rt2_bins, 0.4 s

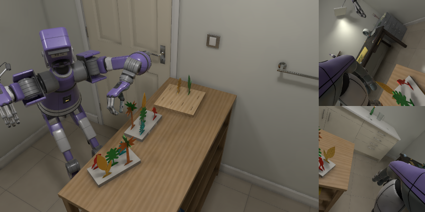R 377 -327 357, 0 0 -100, 100 0 0, 96, tips 15 -12 123, 21 106 124, 4 106 125, -13 107 122. L 552 67 286, 37 -18 -91, 1 98 -19, 20, tips 15 -29 124, 21 -64 126, 4 -64 125, -12 -65 122. Base. Camera 1410 -376 1042, -62 50 -61, 63 78 0

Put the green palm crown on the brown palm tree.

0 128 128 128 128 128 128 0 128 128 128 128 128 128 128 128 128 128 128 128 120 130 133 128 128 128 202 128 128 128 128 128 128 128 128 128 128 128 128 128 128 128
